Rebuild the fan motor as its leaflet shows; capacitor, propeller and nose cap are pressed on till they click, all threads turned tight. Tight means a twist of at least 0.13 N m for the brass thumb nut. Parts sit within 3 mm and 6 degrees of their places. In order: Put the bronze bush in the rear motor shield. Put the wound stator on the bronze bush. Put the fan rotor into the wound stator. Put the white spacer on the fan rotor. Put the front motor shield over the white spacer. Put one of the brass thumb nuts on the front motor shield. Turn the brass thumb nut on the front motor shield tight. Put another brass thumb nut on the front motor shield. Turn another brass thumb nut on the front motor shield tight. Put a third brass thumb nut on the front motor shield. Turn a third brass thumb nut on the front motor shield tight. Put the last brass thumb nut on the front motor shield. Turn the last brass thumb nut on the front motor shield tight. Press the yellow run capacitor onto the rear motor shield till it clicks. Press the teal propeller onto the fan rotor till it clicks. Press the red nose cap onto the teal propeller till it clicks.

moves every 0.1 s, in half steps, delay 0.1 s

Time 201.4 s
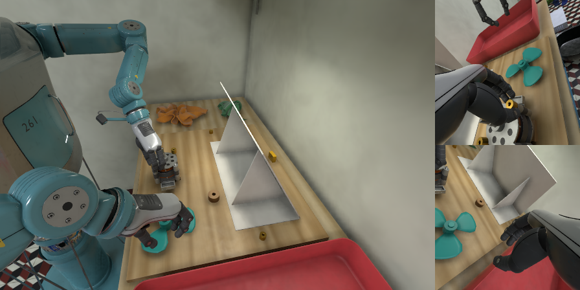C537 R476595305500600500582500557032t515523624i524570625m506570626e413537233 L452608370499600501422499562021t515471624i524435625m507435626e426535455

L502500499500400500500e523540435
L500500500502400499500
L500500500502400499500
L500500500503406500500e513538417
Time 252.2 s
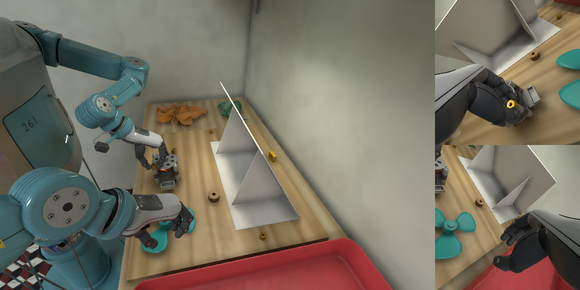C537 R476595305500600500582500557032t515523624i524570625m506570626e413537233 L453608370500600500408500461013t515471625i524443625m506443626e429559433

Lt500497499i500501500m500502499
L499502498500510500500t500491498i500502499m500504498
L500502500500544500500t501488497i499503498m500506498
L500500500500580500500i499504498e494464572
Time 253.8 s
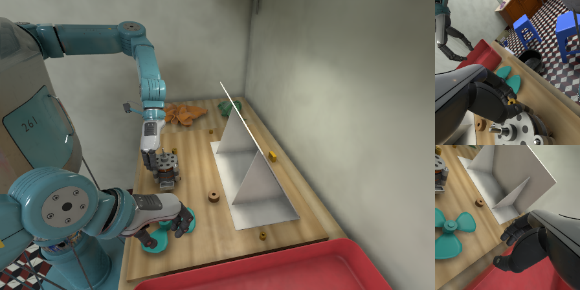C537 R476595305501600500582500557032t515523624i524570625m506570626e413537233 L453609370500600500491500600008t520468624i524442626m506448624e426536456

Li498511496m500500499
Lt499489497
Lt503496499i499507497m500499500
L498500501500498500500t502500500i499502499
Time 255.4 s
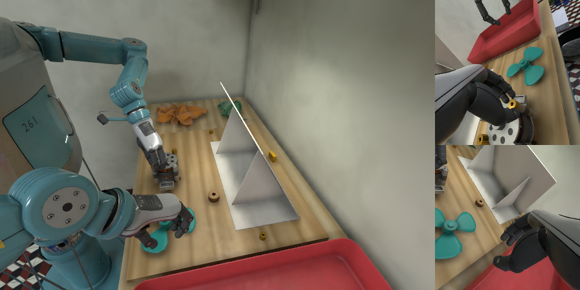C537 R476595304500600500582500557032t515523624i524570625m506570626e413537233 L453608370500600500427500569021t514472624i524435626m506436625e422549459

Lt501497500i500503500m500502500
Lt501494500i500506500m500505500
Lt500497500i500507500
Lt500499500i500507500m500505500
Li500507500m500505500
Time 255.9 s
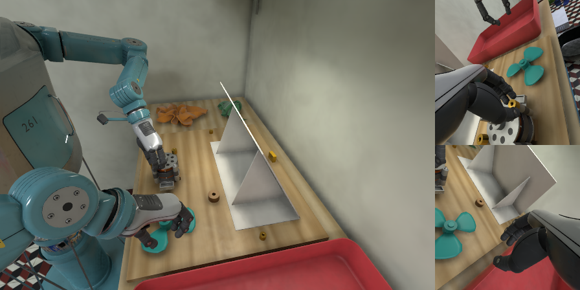C537 R476595305500600500582500557032t515523624i524570625m506570626e413537233 L453608370499600500427500569015t515470625i524440626m506440625e422549459

Li500507500m500505500
Li499501499m500505500
Lm500505500
Lt501492498i498507498m500502499
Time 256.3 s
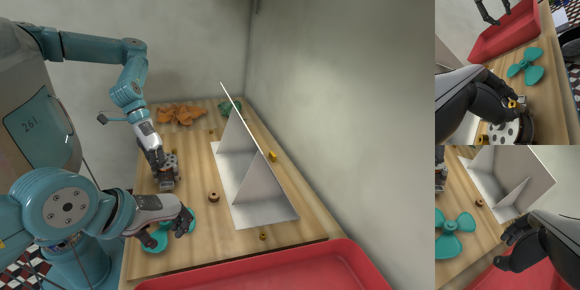C537 R476595304500600500582500557032t515523624i524570625m506570626e413537233 L453608370500600500427500569011t514471625i525444627m506445626e422549458

Lt502484496i498512497m500504497
Lt502483495i498513496m500504496
Lt502483495m500505497
Li497511496
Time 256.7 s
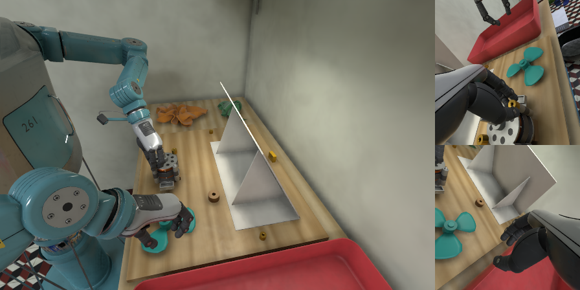C537 R476595305500600500582500557032t515523624i524570625m506570626e413537233 L453609370500600500427500569008t514469625i525446626m506447624e422549458

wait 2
L500500500500532500500
L497502500500564500500
L497502500500576500500
L497500500500572500500t500481494i496513495m499506497e509474492
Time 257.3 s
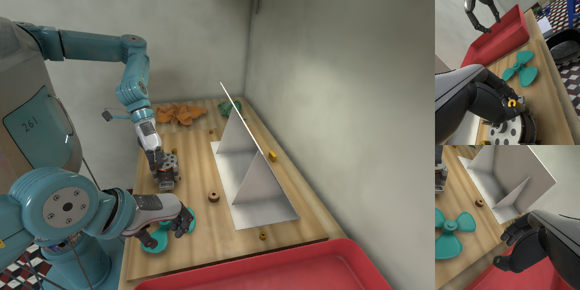C537 R476595305500600500582500557032t515523624i524570625m506570626e413537233 L453609370500600500445499583008t516469625i526445627m506447624e422545460

L499500498499546498500t498480493i495515494
L500498500497520500500t496479493
hold
L500500500i496516494
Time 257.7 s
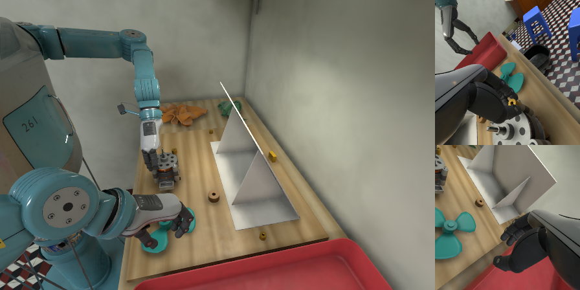C537 R476595305500600500582500557032t515523624i524570625m506570626e413537233 L452609370500600500476500597007t519468625i525444627m506449624e423542459

L500500500502502499500
L500500500502520499500t495479493
L500500500502538499500
L500500500500532500500t494480492m500503498
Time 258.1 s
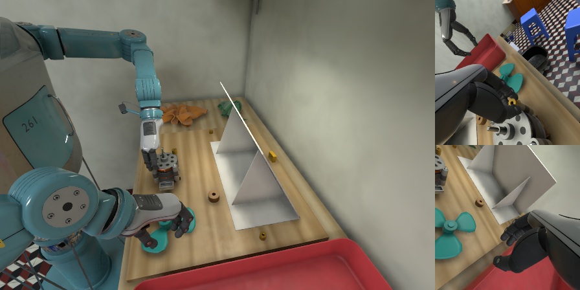C537 R476595305500600500582500557032t515523624i524570625m506570626e413537233 L452609370500600500482500598007t519468625i526443627m505449624e424543458

Lt496483494m501501500
L499500498500504500500t497486495i495515494m501500500
Lt498485495i495516494
L499500498t499483494i494518493m500501499
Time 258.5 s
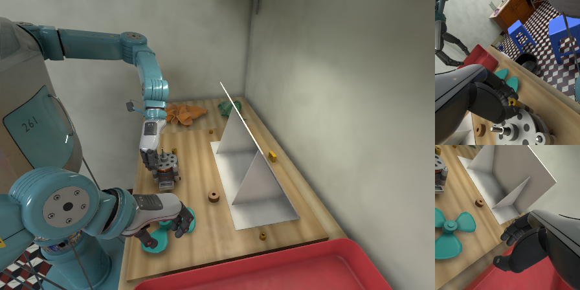C537 R476595305500600500582500557032t515523624i524570625m506570626e413537233 L453609370500600500496500600005t515467624i526443627m506450624e424544457

Lt499485495i495515495
Lt499494499i498505499
L500500500500496500500t500501500i500499500m500499500
L500500500501474502500t500501500e500480506
L500500500501452502500t500502499i500497500m500498500
L497498500500462500500i500498499m500497500
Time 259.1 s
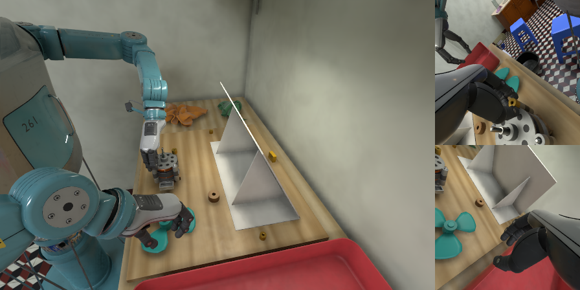C537 R476595305500600500582500557032t515523624i524570625m506570626e413537233 L453609370500600500488500599008t515469625i526441628m506449623e424543458

L497498500499484498500t500505500i499495499m500493501
Lt501510500i499487499m501483501
Lt501509500i498490499m501480501
Lt501504500i499494499m501486501
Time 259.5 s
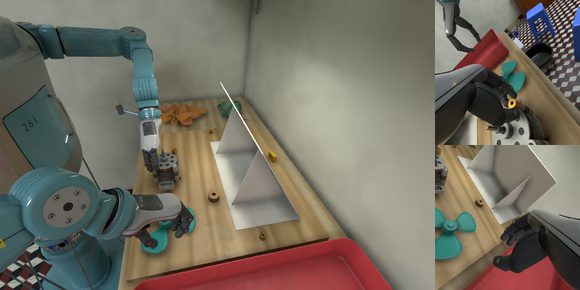C537 R476595305500600500582500557032t515523624i524570625m506570626e413537233 L452608370500600500472500596019t514473624i525436627m506442624e424540459

L501498502t500499500i499500499m500497501
L501478502t500499501i499499500m500501501
L503454503t500499500
L509438519500494500500i500499500
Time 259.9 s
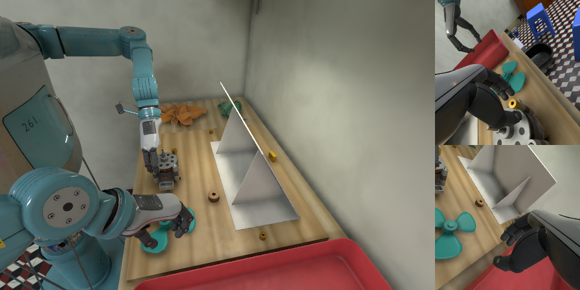C537 R476595305500600500582500557032t515523624i524570625m506570626e413537233 L452607370500600500472500596032t515477624i524431626m507430625e424539459

L516434537500486500500
L524452561500480500500e470464545
L534478582500474500500
L539500591501470502500
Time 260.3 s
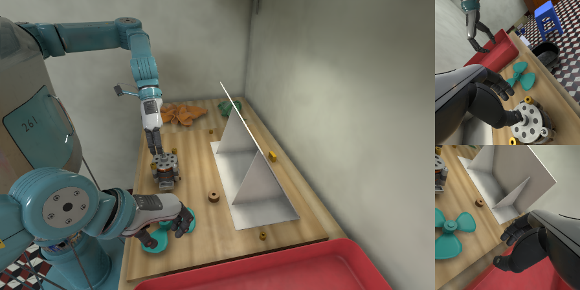C537 R476595305500600500582500557032t515523624i524570625m506570626e413537233 L456594378501600500463500593032t515477624i524430626m507430626e420532466

L542512594501468502500
L540516595500468500500
L540516595500468500500
L539516593500468500500e465500530
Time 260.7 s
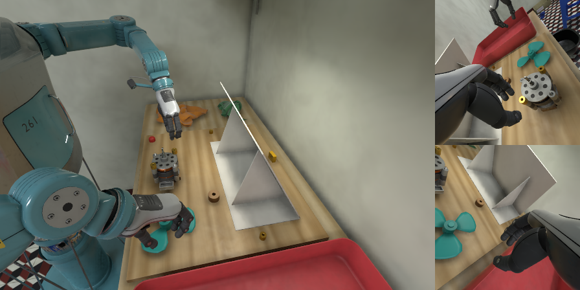C537 R476595305500600500582500557032t515523624i524570625m506570626e413537233 L464596398500600500443500582032t515477624i524430626m507430626e410533476

L542516594500468500500
L542514594502468499500
L540514595502468499500
L539516593500468500500
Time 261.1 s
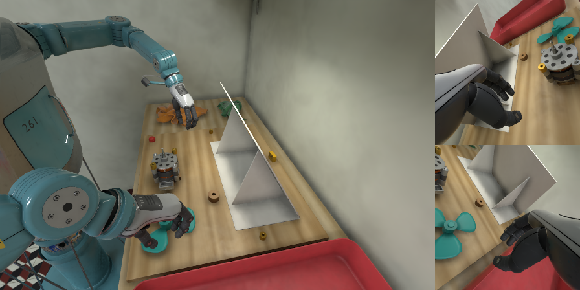C537 R476595305500600500582500557032t515523624i524570625m506570626e413537233 L473599418500600500425500566032t515477624i524430626m507430626e403534482

L539516593500468500500
L542520591503466500500e493504504
L545528585503466500500e505506496
L550544570500466500500e518516487
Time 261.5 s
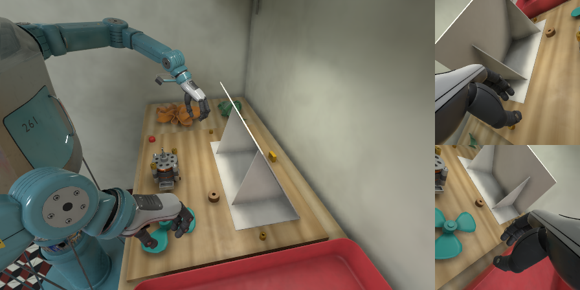C537 R476595305501600500582500557032t515523624i524570625m506570626e413537233 L481603438500600500411500546032t515477624i524430626m507430626e400536484

L552558553500466500500
L546556531502472499500
L534546515502480499500
L518528503500488497500
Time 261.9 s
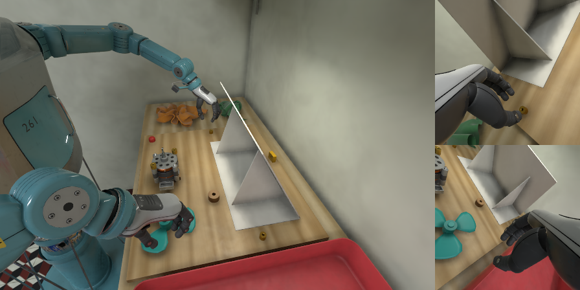C537 R476595305500600500582500557032t515523624i524570625m506570626e413537233 L492613451499600500403499524032t515477624i524430626m507430626e405540480

hold
L502500499
hold
L500502500
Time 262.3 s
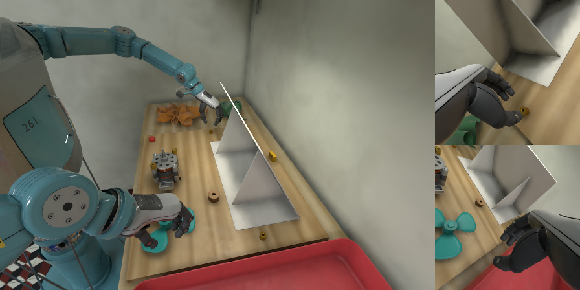C537 R476595305500600500582500557032t515523624i524570625m506570626e413537233 L494617451500600500402500519032t515477624i524430626m507430626e407542478

L500514500
L500530500
L502540499
L502542499
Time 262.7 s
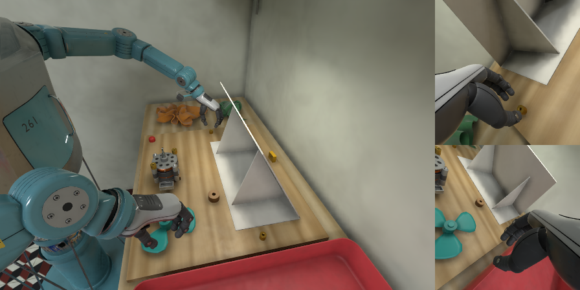C537 R476595305500600500582500557032t515523624i524570625m506570626e413537233 L494621451500600500402500519032t515477624i524430626m507430626e407544478

L500536500
L500530500
L500520500
hold
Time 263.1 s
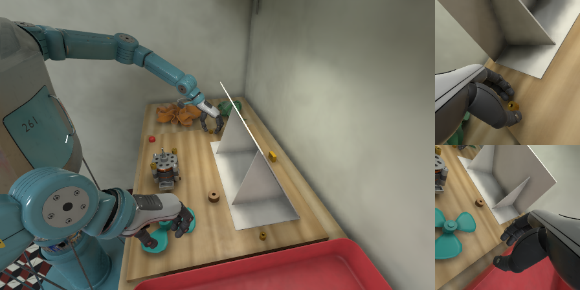C537 R476595305500600500582500557032t515523624i524570625m506570626e413537233 L494628451500600500402500519032t515477624i524430626m507430626e408548475

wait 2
Lt500496500i500506500m500506500
hold
Li500506500m500506500
Lt500497501i500506500m500506500
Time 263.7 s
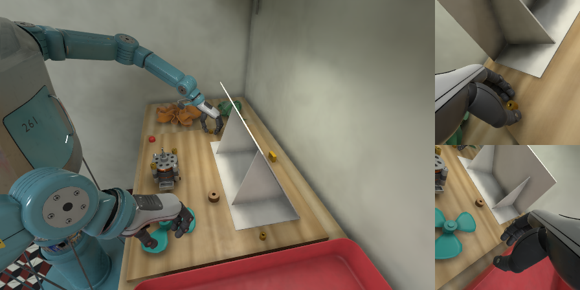C537 R476595305500600500582500557032t515523624i524570625m506570626e413537233 L494629451500600500402500519025t515474624i524434626m507434626e409549475

Lt500497501i500506500m500506500
Lt500496500i500506500m500506500
Lt500494500i500506500m500506500
Lt500494500i500506500m500506500
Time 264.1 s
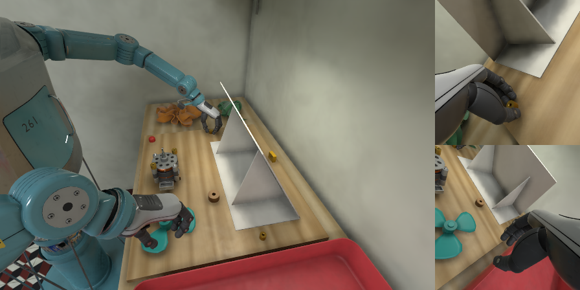C537 R476595305500600500582500557032t515523624i524570625m506570626e413537233 L494629451500600500402500519015t516471625i524441626m507441626e409549475

Lt500499499i500506499m500501499
Lt500496499i499503499m499503498
Lt500491497i499502499m499506497
Lt500487497i499502499m499507498
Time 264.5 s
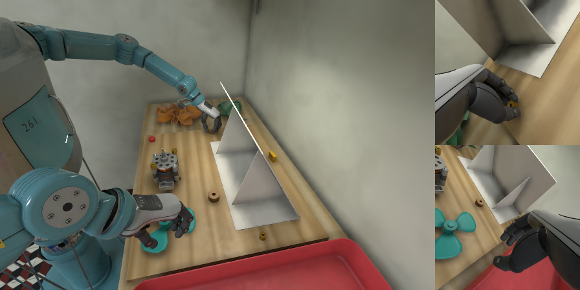C537 R476595305500600500582500557032t515523624i524570625m506570626e413537233 L494629451500600500402500519011t516470625i524446625m507442626e409549475

L493490498500498500500i499503499
L482468495500490500500m500507497e487472519
L469446482501482502500t500490497m500508496
L457432460500476503500t500490497
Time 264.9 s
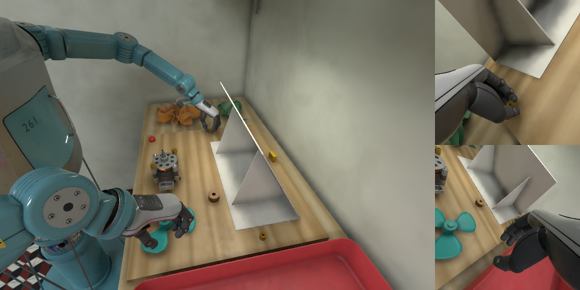C537 R476595305500600500582500557032t515523624i524570625m506570626e413537233 L493626451500600500401500516008t516467625i524446625m506442627e407547477

L455434439498472501500t500488496i499504498m499509495
L462446419500470500500t500487496
L470462404500472500500t500486495i499504498m499510495
L473474396500474500500t500486496m500509496
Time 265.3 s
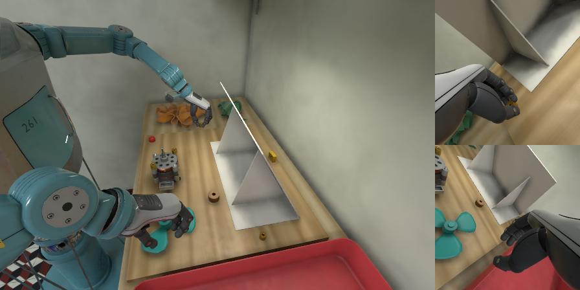C537 R476595305500600500582500557032t515523624i524570625m506570626e413537233 L484613439500600500400500496008t516467624i523447625m506443626e404542481

L475480395500474500500e554502450
L476480393500474500500
L476480393500474503500
L475480395500474503500
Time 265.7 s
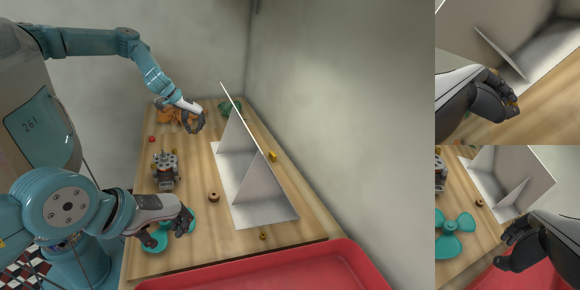C537 R476595305500600500582500557032t515523624i524570625m506570626e413537233 L478607416501600500403501477008t516467624i523447625m506442626e415543471

L475480395500474500500e557504410
L475480395500474500500e553502403
L476480396500474500500e545504397
L476482396501474502500e537508391
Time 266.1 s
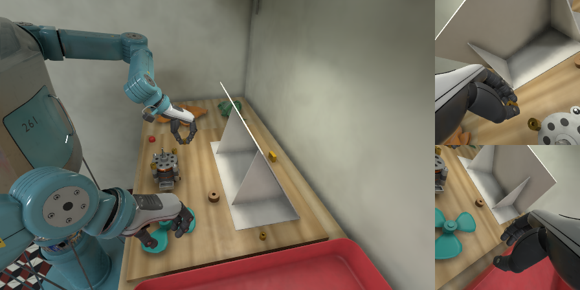C537 R476595305500600500582500557032t515523624i524570625m506570626e413537233 L473603394500600500409500458008t516467625i523447625m506442626e427544452

L479490409501478502500t499486495m499510495e525510401
L484508437500484500500e513514430
L491516465
L497512487500498500500
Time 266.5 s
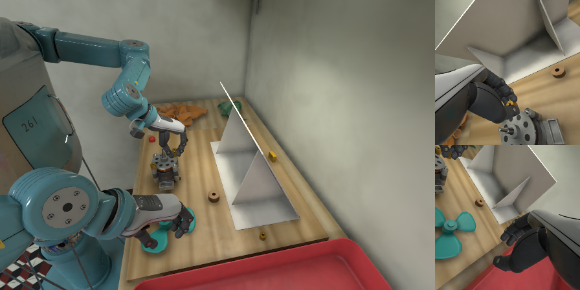C537 R476595304500600500582500557032t515523624i524570625m506570626e413537233 L469601375500600500417500444007t516467624i523447625m506442626e433546432

Lt498491497i500501500m500508496
hold
hold
L502508499
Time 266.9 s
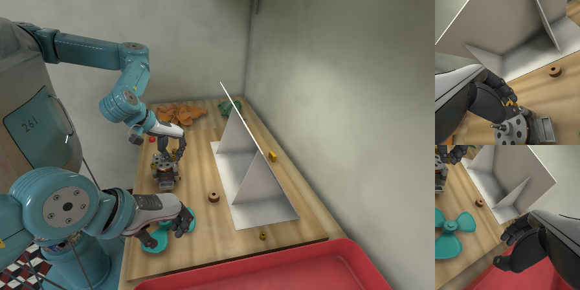C537 R476595305500600500582500557032t515523624i524570625m506570626e413537233 L468603373500600500418500443008t515467624i524446625m506442626e433547430

L502516496
L500518497
L500514500
L500514500
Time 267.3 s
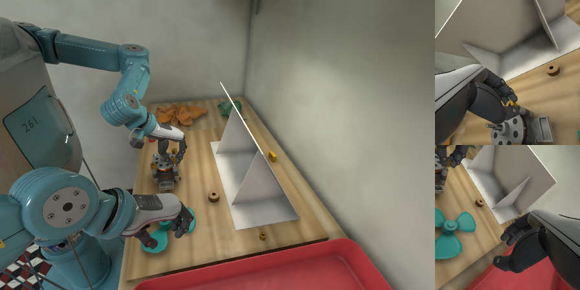C537 R476595304500600500582500557032t515523624i524570625m506570626e413537233 L468606373500600500418500443008t515467624i524447625m506442626e432549429

L500512500
hold
L500502500
hold
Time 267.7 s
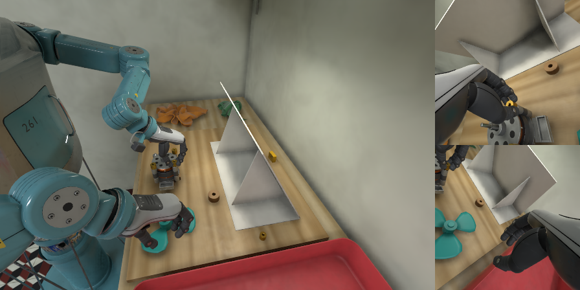C537 R476595305500600500582500557032t515523624i524570625m506570626e413537233 L469608373500600500418500443008t515468624i524447625m506442626e432550429

hold
L499502498500540500500
L499502498500582500500t499489497m500509496e492474570
L499500498498600501500t500487496i499502499
L499502498498602501500t500486496m500510496e480470584
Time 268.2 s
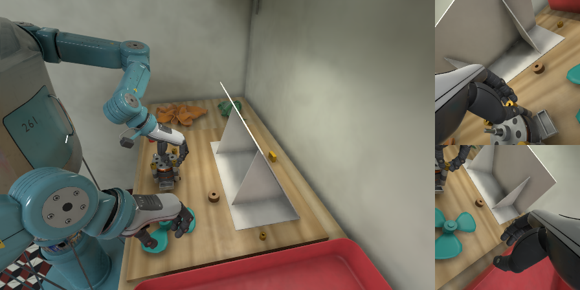C537 R476595305501600500582500557032t515523624i524570625m506570626e413537233 L468608373500600500402500478008t515468624i524447625m506442626e432547436

L497502500500604500500
L497500500500602500500
L498502501498596501500e486464544
L498502501498590501500e496446520
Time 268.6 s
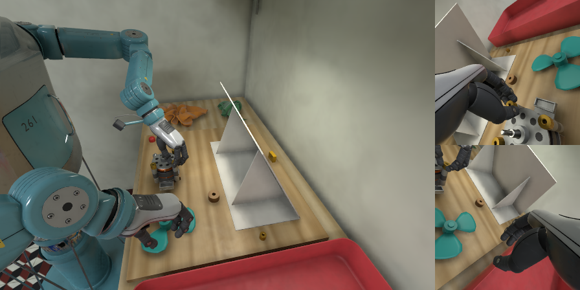C537 R476595305500600500582500557032t515523624i524570625m506570626e413537233 L468608372500600501414499551008t515467624i523447625m507442626e427541451

L498502501498578501500
L501502502498566501500
L503502500498558501500
L503502500500558500500e500540497
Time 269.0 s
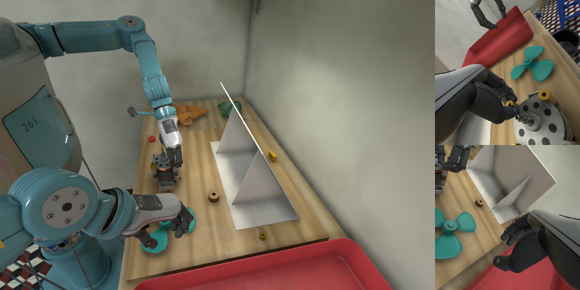C537 R476595305501600500582500557032t515523624i524570625m506570626e413537233 L467608373500600501453499588008t516467624i523447625m507443626e427532454

L503500500500568500500e494580500
L501500502498576501500e499588480
L501502502498584501500
L501502502500592500500
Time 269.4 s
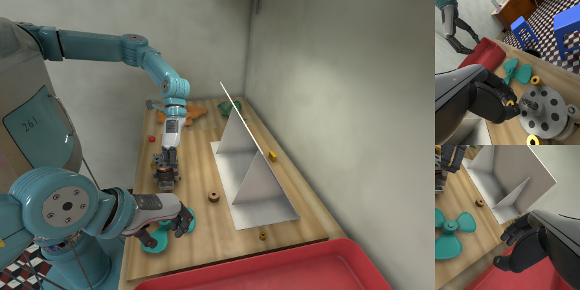C537 R476595305501600500582500557032t515523624i524570625m506570626e413537233 L467608373500600500502500600008t517468624i523446625m507443626e427545452

L503502500500600500500
L503502500501602502500t497486496
L502500499501580502500
L500500497500540500500
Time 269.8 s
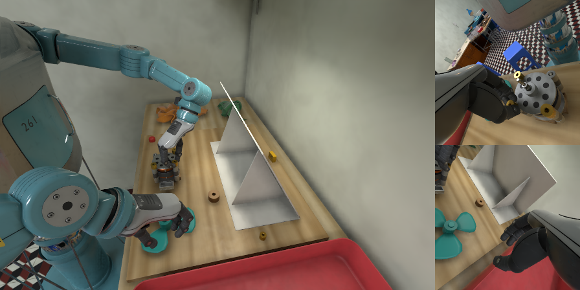C537 R476595305500600500582500557032t515523624i524570625m506570626e413537233 L467608373500600500567500574008t517467624i523446625m507443626e431549434

L500500497500512500500
hold
Lt495486495i500503499
Lt497493498i500502500m499505498
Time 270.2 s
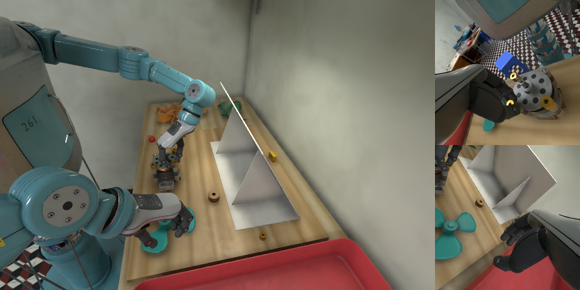C537 R476595305500600500582500557032t515523624i524570625m506570626e413537233 L467608373500600499574500567008t517467625i523446625m507443626e432549428

L502500499503498500500t501500500i499500500m500501500
Lt500501500i499499500m500499500
L500502497500496500500t500502500i500498500m500498500
L503502497500474500500t499502500i500497500e498498531
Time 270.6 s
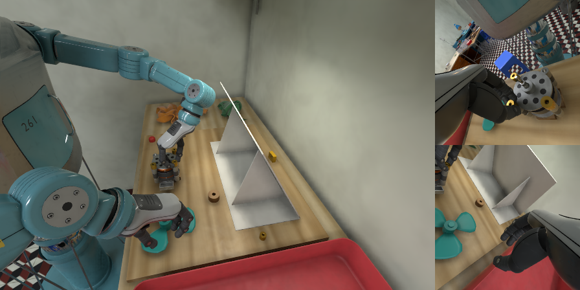C537 R476595305501600500582500557032t515523624i524570625m506570626e413537233 L467608373500600500574500567011t518469625i523445625m507442626e432549428

L503502497500436500500t499502500i500497500m500497500
L501500502501410502500t498504499i500493499m500494499
L498498501500400500500i500492499e472490599
L498498501498402501500t499501500
